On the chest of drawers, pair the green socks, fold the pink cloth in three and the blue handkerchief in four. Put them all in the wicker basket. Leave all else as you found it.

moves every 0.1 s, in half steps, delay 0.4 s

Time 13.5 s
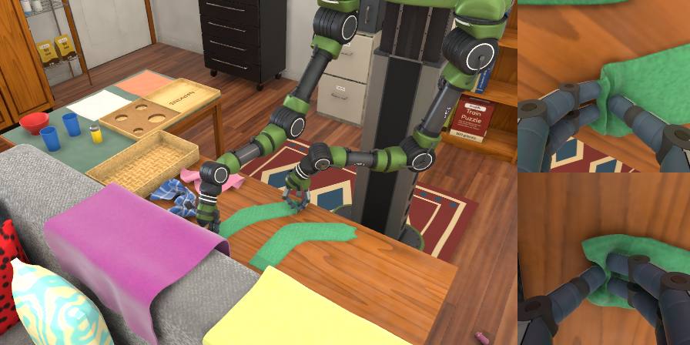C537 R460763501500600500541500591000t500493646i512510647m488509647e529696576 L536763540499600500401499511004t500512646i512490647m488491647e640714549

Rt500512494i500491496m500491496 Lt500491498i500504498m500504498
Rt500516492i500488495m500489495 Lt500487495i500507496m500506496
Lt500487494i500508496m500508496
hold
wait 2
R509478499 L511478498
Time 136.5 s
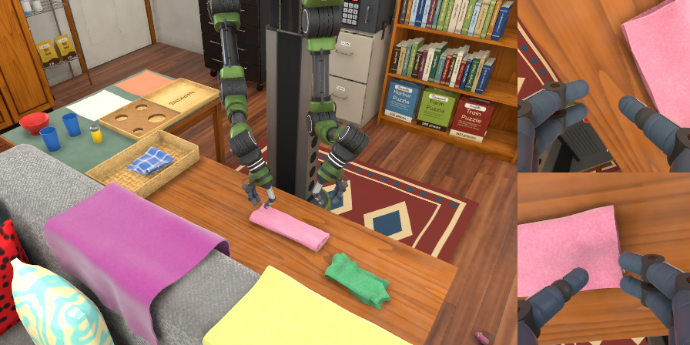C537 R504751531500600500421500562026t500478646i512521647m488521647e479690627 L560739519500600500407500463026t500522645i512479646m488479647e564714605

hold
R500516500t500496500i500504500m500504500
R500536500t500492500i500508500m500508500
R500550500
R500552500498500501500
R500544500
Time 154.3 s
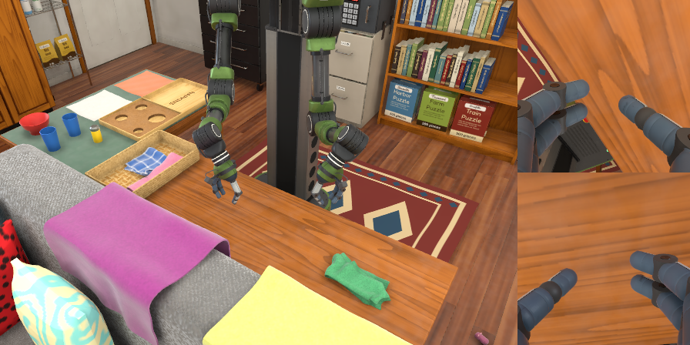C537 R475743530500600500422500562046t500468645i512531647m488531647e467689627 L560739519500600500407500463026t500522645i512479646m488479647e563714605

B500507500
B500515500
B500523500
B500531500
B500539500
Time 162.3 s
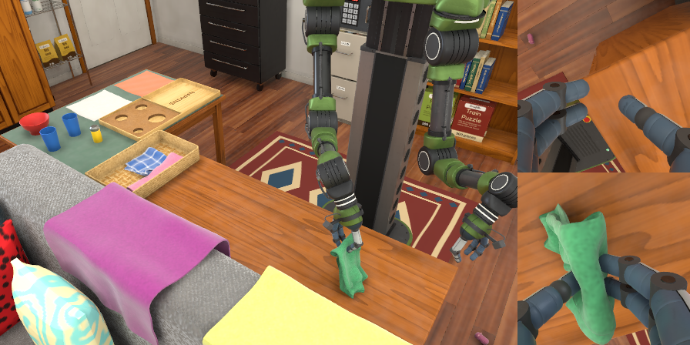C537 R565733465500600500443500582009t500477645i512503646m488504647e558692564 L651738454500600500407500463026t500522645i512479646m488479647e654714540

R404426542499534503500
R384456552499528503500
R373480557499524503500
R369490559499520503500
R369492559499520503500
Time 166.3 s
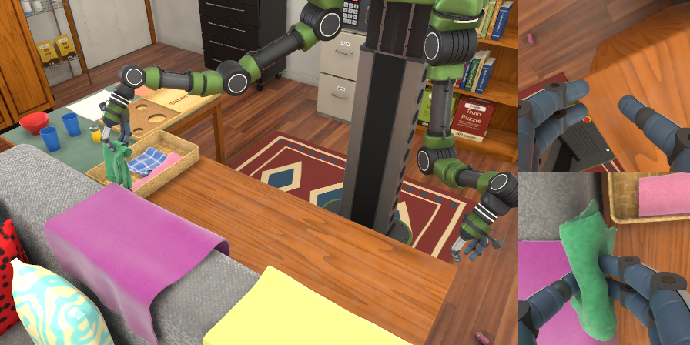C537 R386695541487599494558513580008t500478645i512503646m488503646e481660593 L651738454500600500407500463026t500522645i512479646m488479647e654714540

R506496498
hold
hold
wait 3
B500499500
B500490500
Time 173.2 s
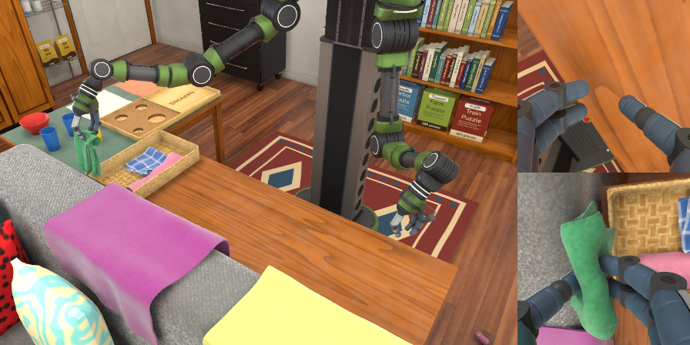C537 R351704569485599493558515580008t500478645i512503646m488503646e449668621 L614738480500600500407500463026t500522645i512479646m488479647e618714566

R565576591509500480500
R564578590508500486500
R563586585
R561588582
R561590582
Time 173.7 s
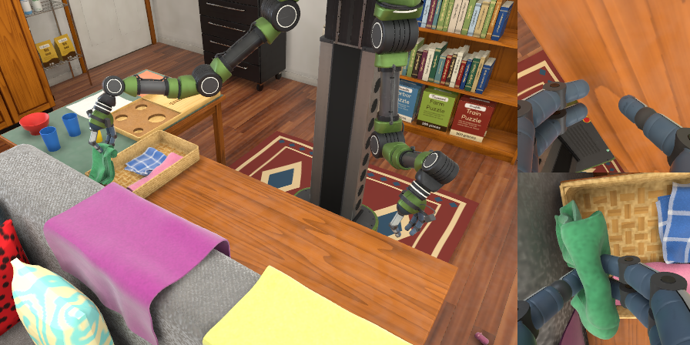C537 R361724583495600498559505581008t500478645i512503646m488503647e456681629 L614738480500600500407500463026t500522645i512479646m488479647e618714566

R561586585
R561580582
R556570578
R548556564
R537542550
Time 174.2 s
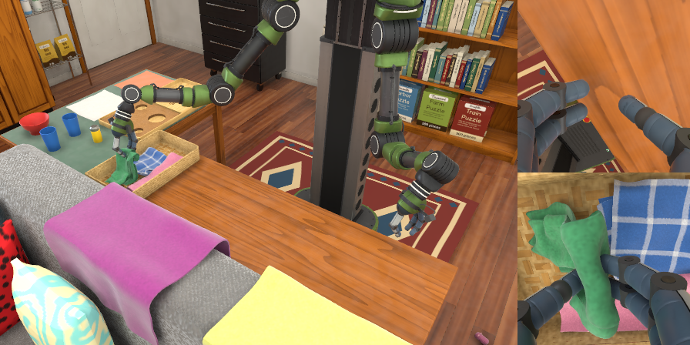C537 R374743601499600500559500581008t500478645i512503646m488503647e469697639 L614738480500600500407500463026t500522645i512479646m488479647e618714566

R524526530
hold
hold
hold
hold
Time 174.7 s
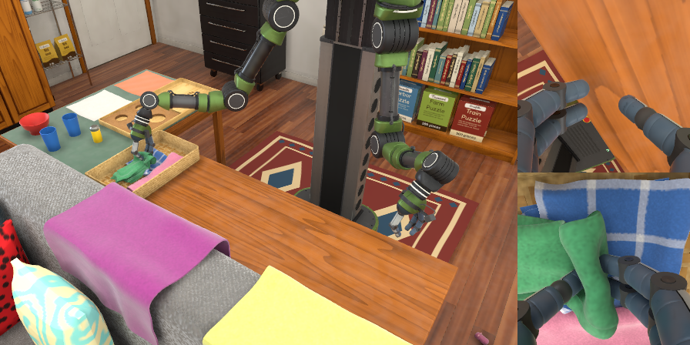C537 R384756615499600500559500581008t500478645i512503646m488503647e480705645 L614738480500600500407500463026t500522645i512479646m488479647e618714566

hold
R501498502
R499498503
R498498504
hold
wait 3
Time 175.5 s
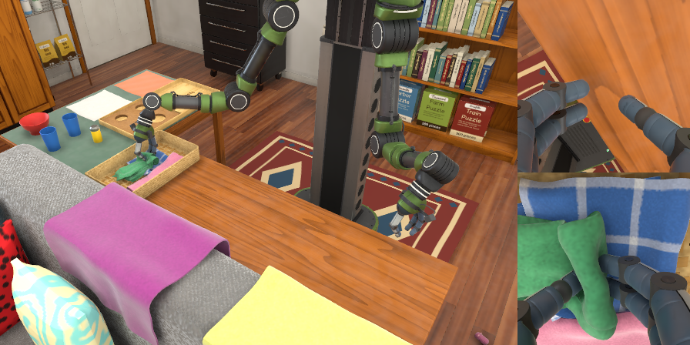C537 R385757616500600500559500581008t500478645i512503646m488503647e480705645 L614738480500600500407500463026t500522645i512479646m488479647e618714566

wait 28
Rt500507498i500498498m500498498
Rt500503500i500509500m500509500
Rt500500501i500516500m500516500
Rt500499501i500516500m500515500
Ri500513500m500512500
Ri500505500m500505500
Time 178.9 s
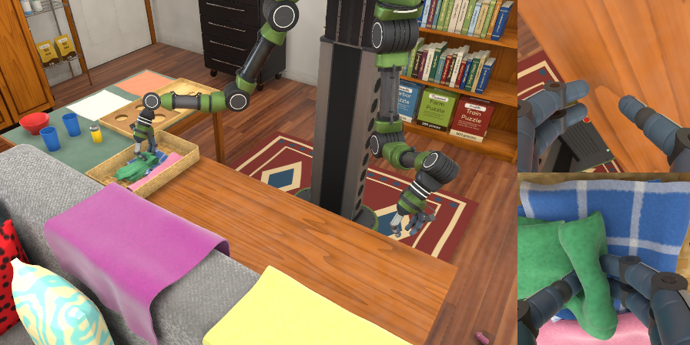C537 R385757616500600500559500581009t500478644i512505646m488505647e480705646 L614738480500600500407500463026t500522645i512479646m488479647e618714566

Ri500501500m500501500
R503494501i500499500
R504476502
R506452506
R515428519
R524414534
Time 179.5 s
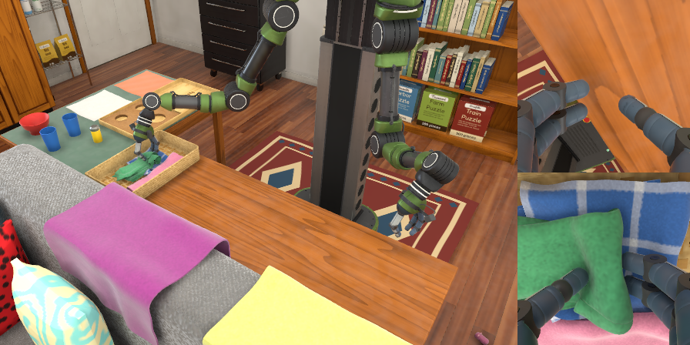C537 R385757616500600500559500581027t500478645i512522646m488522647e480705646 L614738480500600500407500463026t500522645i512479646m488479647e618714566

R540414555
R548420569
R554432575
R553440573
R546452561
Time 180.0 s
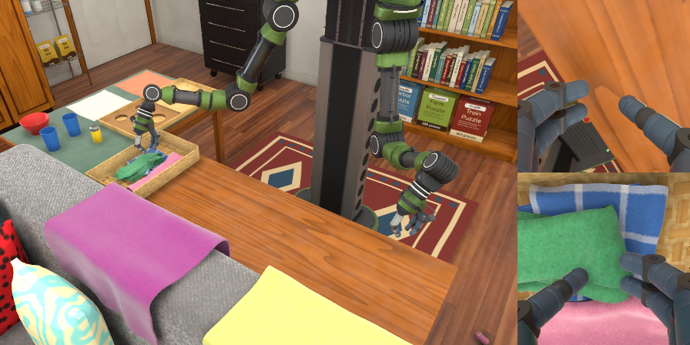C537 R387747618499600500559500581026t500478645i512522646m488521647e481705646 L614738480500600500407500463026t500522645i512479646m488479647e618714566

R535462549
R524478530
R512488516
hold
hold
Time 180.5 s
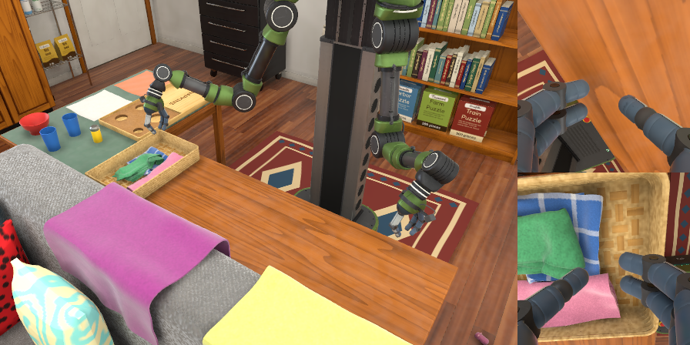C537 R397733632499600500559501581026t500478645i512522646m488521647e488709651 L614738480500600500407500463026t500522645i512479646m488479647e618714566

hold
hold
hold
hold
hold
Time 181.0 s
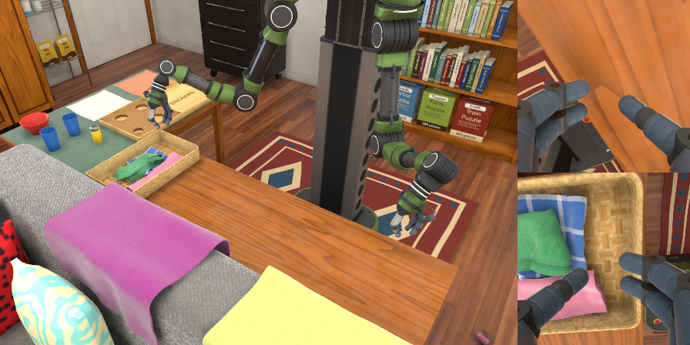C537 R399730636499600500559500581026t500478645i512522646m488521647e489709653 L614738480500600500407500463026t500522645i512479646m488479647e618714566

hold
hold
hold
hold
hold
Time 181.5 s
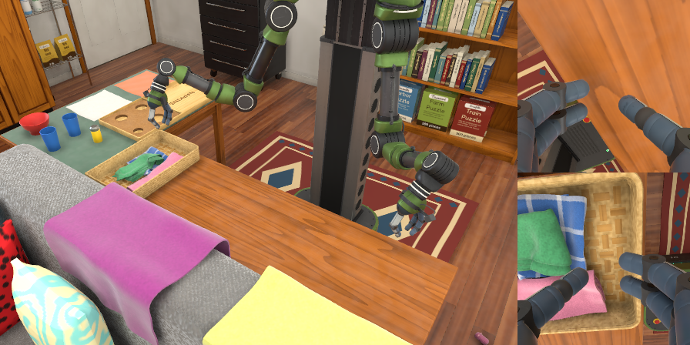C537 R399730636500600500559500581026t500478645i512522646m488521647e489709653 L614738480500600500407500463026t500522645i512479646m488479647e618714566

done
